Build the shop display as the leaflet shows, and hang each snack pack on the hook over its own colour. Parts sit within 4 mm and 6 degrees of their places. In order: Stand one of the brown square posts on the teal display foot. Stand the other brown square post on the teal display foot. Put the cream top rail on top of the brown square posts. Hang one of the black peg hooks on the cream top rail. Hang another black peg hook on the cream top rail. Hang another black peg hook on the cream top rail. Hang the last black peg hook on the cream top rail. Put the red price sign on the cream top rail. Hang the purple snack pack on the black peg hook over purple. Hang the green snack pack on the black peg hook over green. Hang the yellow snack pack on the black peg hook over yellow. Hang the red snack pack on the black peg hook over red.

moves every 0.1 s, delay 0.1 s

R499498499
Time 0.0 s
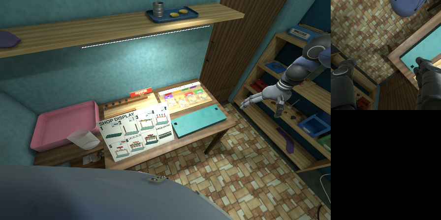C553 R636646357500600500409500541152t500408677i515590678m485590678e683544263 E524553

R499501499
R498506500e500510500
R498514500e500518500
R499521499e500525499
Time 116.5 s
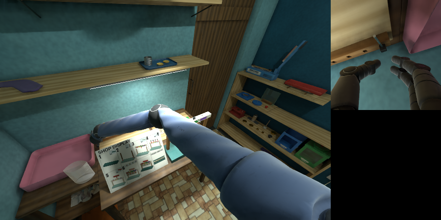C538 R360706428463562570407469478026t500475677i515524679m485523678e494599362 E489537

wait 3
R501499499
R502499499
R502499499
hold
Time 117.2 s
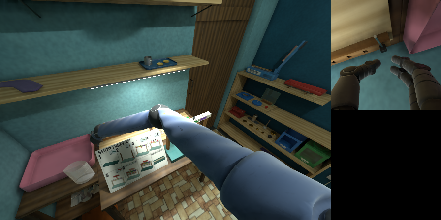C538 R361706428463562570407469478026t500475677i515524679m485523678e494599362 E489537

hold
R500506497
R500514495
R500518495
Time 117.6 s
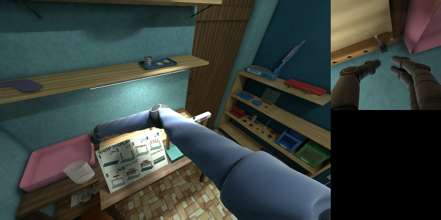C538 R361708427463562569407469478026t500475677i515524679m485523678e494601361 E489537

R499515498500500500500e492509492
R500509499
hold
R501499499
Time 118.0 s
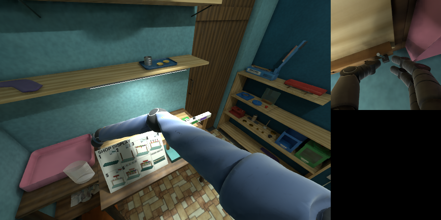C538 R361714427463562569407469478026t500475677i515524679m485523678e492603359 E489537

hold
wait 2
R500499499500499500500t500506500i500494500m500495500
hold
R501498499t500506500i500494500m500495500
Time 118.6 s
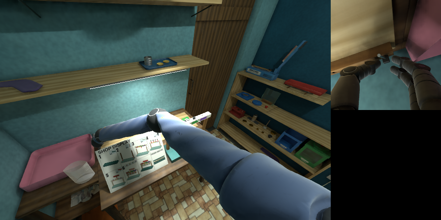C538 R361714427462562569408469477021t500478677i515522679m485521678e492603359 E489537

Rt500506500i500494500m500495500
Rt500501500i500498500m500499500
Rt500504498i500496498m500497499
R500497499t500507497i500493497m500495498
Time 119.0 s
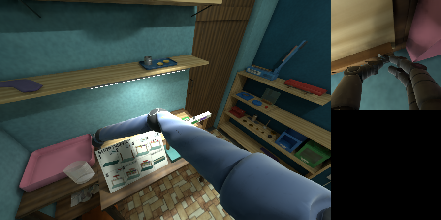C538 R361714427462562569408469477013t500482677i515518679m485517678e492603359 E489537

R500490499t500510496i500492497m500493498
R501481499i500492497m500495498
R501477499i500491497m500496499
R502476500i500489496
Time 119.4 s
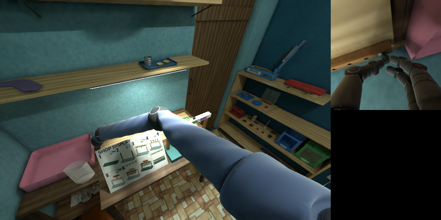C538 R361709427462562569408469477006t500485676i515518678m485510676e495600362 E489537

R511479503e512487510
R524482507e522485515
R539482512499500500500e538483521
R550481514e547483523
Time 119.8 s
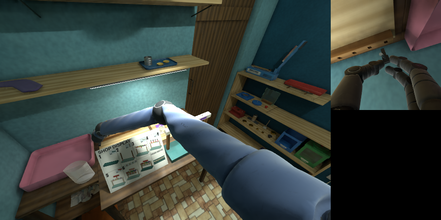C538 R368701429462562569408469477005t500485676i515518678m485509676e505593368 E489537

R557478517e553481523
R560478517e556480521
R561478517e556478518
R561479516e557477515
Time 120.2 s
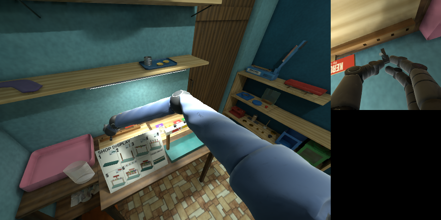C538 R391692436462562569408469478005t500485676i515518678m485509676e529584378 E489537

R561478516e558477512
R561478515e558477509
R561478514e558477506
R561478513e557480502
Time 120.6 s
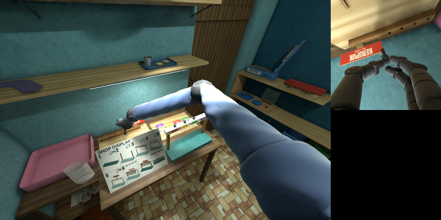C538 R417683443462562569408469477005t500485676i515518678m485509676e554573382 E489537

R561479511e557481499
R561479510e558479497
R562478509e559478494
R562478508e558479491
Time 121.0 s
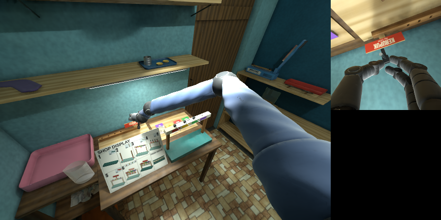C538 R443674447462562569408469477005t500485676i515518678m485509676e578563380 E489537

R562479506e558483486
R562480504e558484485
R563478504e558483482
R562480502e557485478
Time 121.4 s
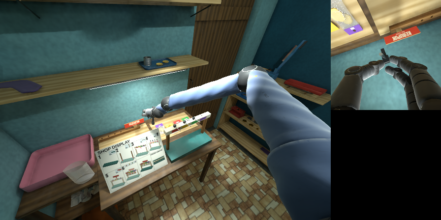C538 R470665450462562569408469477005t500485676i515518678m485509676e603555374 E489537

R562480501e557488475
R563481499e557491472
R562482497e554491470
R562482496e554492466
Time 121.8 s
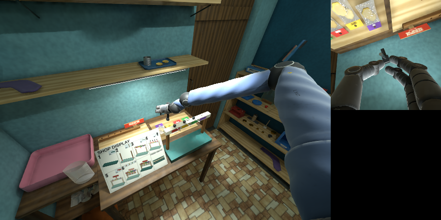C538 R497658451462562569408469477005t500485676i515518678m485509676e627549362 E489537

R562482494e554493462
R562483492e552497460
R563485490e550498457
R563485489e549501454
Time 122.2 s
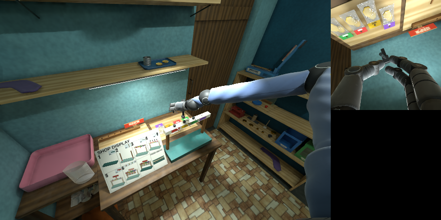C538 R524651448462562569408469477005t500485676i515518678m485509676e649547345 E489537

R561487487e547503451
R562487486e545505448
R561491483e542508446
R559491483
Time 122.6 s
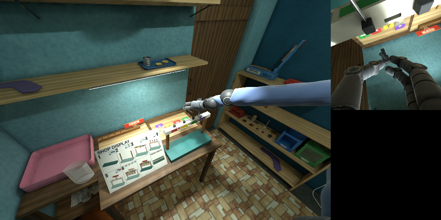C538 R550646443462562569408469477005t500485676i515518678m485509676e669548323 E489537

R551494484e532517451
R541498486e524517460
R525504490t500506498i500488496
R511507495
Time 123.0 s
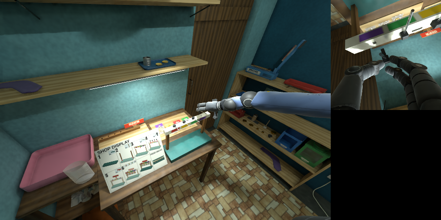C538 R571645437462562569408469477005t500485676i515518678m485509676e678554306 E489537

R503506498
R500504498
R500501498
hold
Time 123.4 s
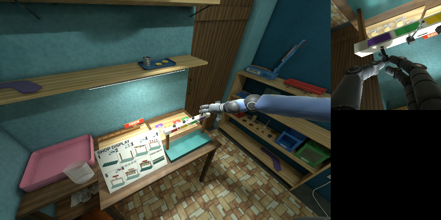C538 R573648436462562569408469477005t500485676i515517678m485509676e679555305 E489537

hold
hold
hold
hold
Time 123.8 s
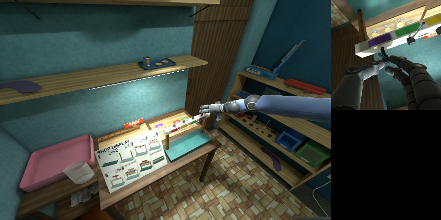C538 R573648436462562569408469477005t500485676i515517678m485509676e679555305 E489537

hold
R497498498
hold
hold
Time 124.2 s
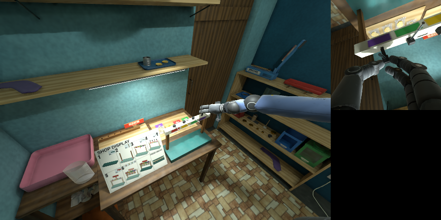C538 R573648436462562569408469477005t500485676i515517678m485509676e679555306 E489537

hold
R499498500498498502500
R500498502496496504500
R501499502496497504500
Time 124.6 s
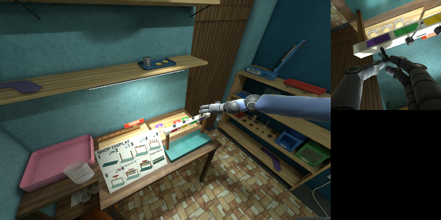C538 R573648437459563566409466476005t500485676i515517678m485509676e679555306 E489537

R500499501498498503500
hold
hold
hold
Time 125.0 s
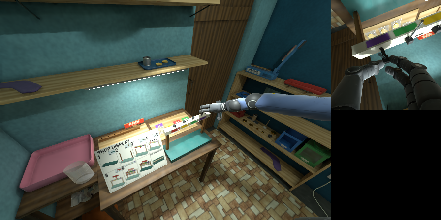C538 R573648437456563564411463475005t500485676i515517678m485509676e679555306 E489537

R499498499500501500500
R500500500501503501500
R500501500501504501500
hold
R499500499
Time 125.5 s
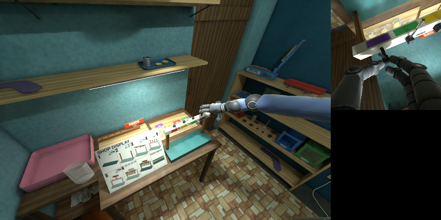C538 R573649438458562566410462478005t500485676i515517678m485509676e679556306 E489537

R499502499
R499503499
R499503499
R499504498
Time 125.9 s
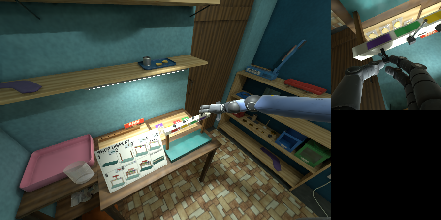C538 R573651438458562566410462478005t500485676i515517678m485509676e679556306 E489537

R499504498
R499504498
R499504499
R499504499
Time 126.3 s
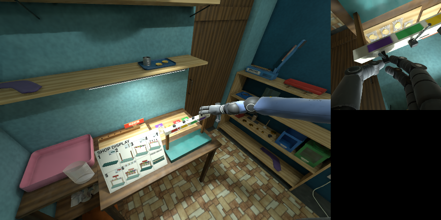C538 R573653438458562566410462478005t500485676i515517678m485509676e678557307 E489537

R499503499
R499504498
R499504498
R500503499
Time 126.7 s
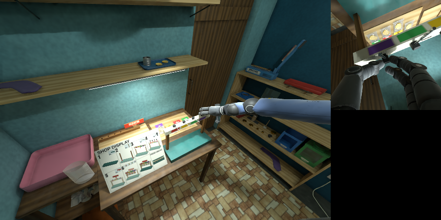C538 R573656438458562566410462478005t500485676i515517678m485509676e678557308 E489537

hold
R499499498i500488495
hold
hold
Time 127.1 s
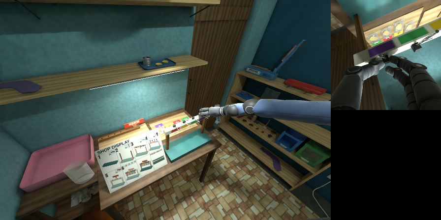C538 R573656438458562566410462478005t500485676i515517678m485509676e678558308 E489537

Rt500505498i500489496
R499497499t500502500i500495499
R500496498t500499500i500501500
R500493497t500498500i500502500m500502500
R501486495t500497499i500503499m500504500
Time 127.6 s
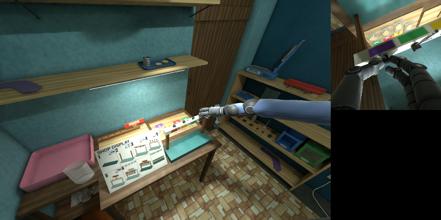C538 R574656437458562566410462478007t500484677i515518679m485509676e679557307 E489537

R501480494t500496499i500504499m500505500
R495480498501499499500t500497500i500503500
R485483504502497497500i500501500m500506501e494493511
R471485513503495495500t500498501i500499500m500506502e486489526
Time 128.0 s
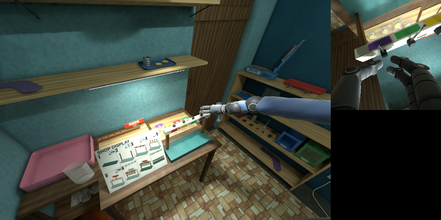C538 R573649437458562566410463477015t500480676i515522678m485513676e679556307 E489537

R460487519503492493500m500505502e479487537
R452489523503486494500m500504501e475488541
R448490524502480495500m500502501e470488544
R446492522501476496500e467490545
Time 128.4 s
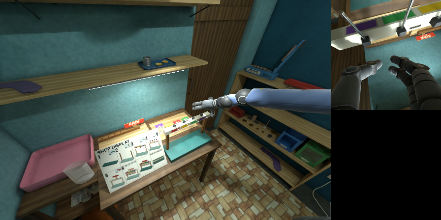C538 R555644445452563562412472461019t500478677i515521678m485519678e668550324 E489537

R444495520502474498500e464493545
R443501516503473499500e462497544
R442508510503472500500e460502543
R442513504504472502500e457507542
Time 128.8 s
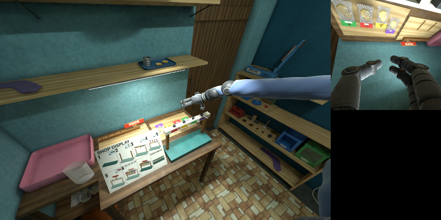C538 R531644453434563541433476429020t500478677i515521678m485520678e652547343 E489537

R445518497504473503500
R446521490505473504500
R446520486506474505500
R444520486506475507500e454522533
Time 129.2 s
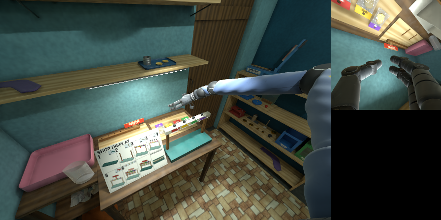C538 R507652451420558515468479408020t500478677i515521678m485520678e634552357 E489537

R444517488505477507500
R446513492505481507500
R451510495504485506500
R462505498502492504500
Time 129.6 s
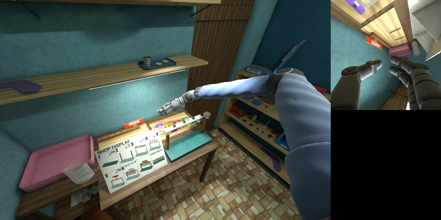C538 R484660446413549492500485401020t500478677i515521678m485520678e615561369 E489537

R473502499
R487499499
R495498498
R499498499501500500500
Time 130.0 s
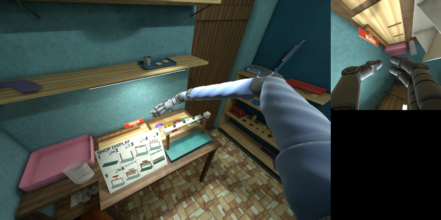C538 R475661446413547488505486401020t500478677i515521678m485520678e610563371 E489537

hold
hold
hold
hold
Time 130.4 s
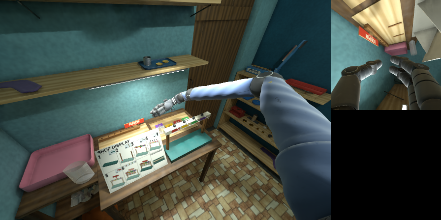C538 R474661446413547488506486401020t500478677i515521678m485520678e609563371 E489537

hold
R501498499
hold
hold
R499499498
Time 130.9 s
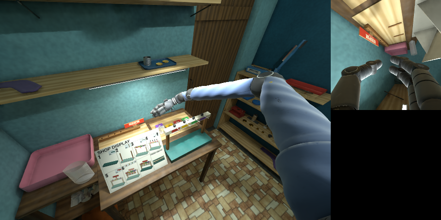C538 R475661446413547488506486401020t500478677i515521678m485520678e610563371 E489537

hold
B502500499
B508501498
B517501496
B526502493
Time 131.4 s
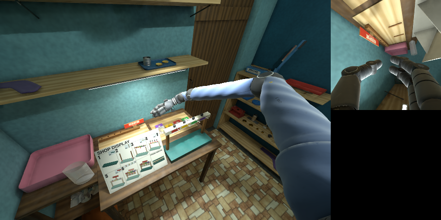C538 R475660447413547489506486401020t500478677i515521678m485520678e609564373 E489537

B533503491
B538503490
B540502490
B541503490
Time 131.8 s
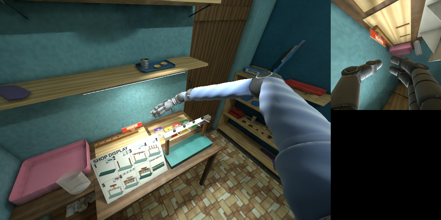C538 R475661447413548488506486401020t500478677i515521678m485520678e610564373 E489537

B539503490
B535502491
B528502493
B520502495
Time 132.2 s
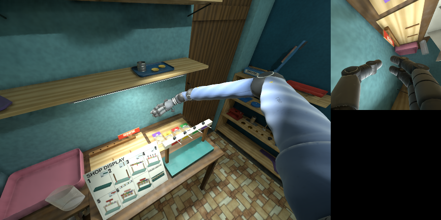C538 R475661446413547488506486401020t500478677i515521678m485520678e610563371 E489537

B511501497
hold
hold
hold
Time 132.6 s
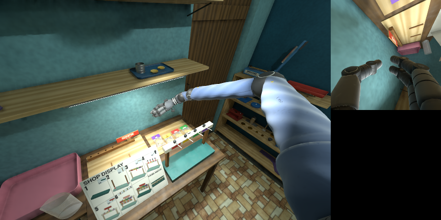C538 R475661445413547488506486401020t500478677i515521678m485520678e611563370 E489537

hold
R497501500
R490504497500498500500
R481509493501495499500
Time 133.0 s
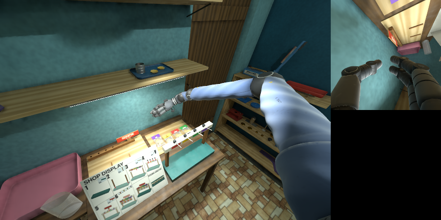C538 R474661446413547488506486401020t500478677i515521678m485520678e608564371 E489537

R469514490502491499500
R458516487503487499500
R449519484503484499500
R446519481503482499500
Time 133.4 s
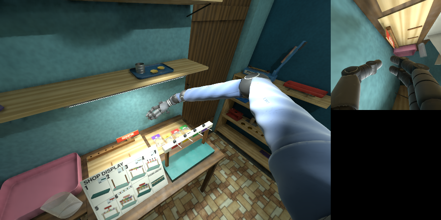C538 R460668442416549476521489403020t500478677i515521678m485520678e589568378 E489537

R446521479503481499500
R448522478503481500500
R452527478503484501500
R455530478503487502500
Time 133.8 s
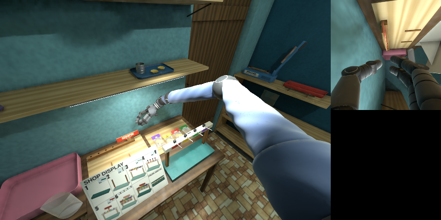C538 R439678433425550456547492412020t500478677i515521678m485520678e561575381 E489537

R463530481503492502500
R473528485503497501500
R485523491
R494516495
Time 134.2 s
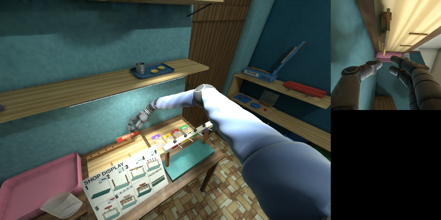C538 R425691426429550450556497417020t500478677i515521678m485520678e547585379 E489537

R498509498501500500500
R499504499
R499501499
hold
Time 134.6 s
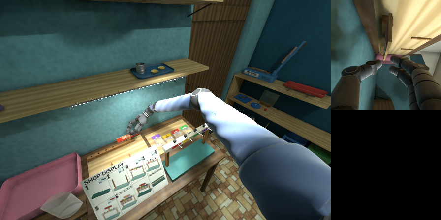C538 R424695425429550450556497417020t500478677i515521678m485520678e545587379 E489537

hold
hold
R499508499
R498518499500501500500
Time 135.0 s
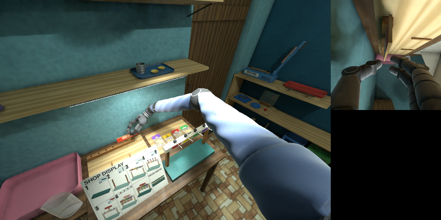C538 R424697426429550450556497417020t500478677i515521678m485520678e544588379 E489537

R498522498
R499520498
R500511499
hold
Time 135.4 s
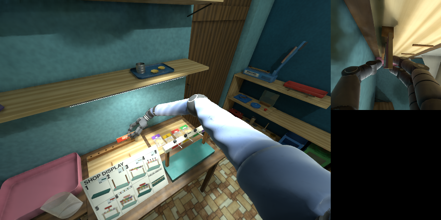C538 R424705425429550451556497417020t500478677i515521678m485520678e541595377 E489537

hold
hold
R499500499t500504500i500496500m500496500
R499500499500499500500t500505500i500495500m500495500
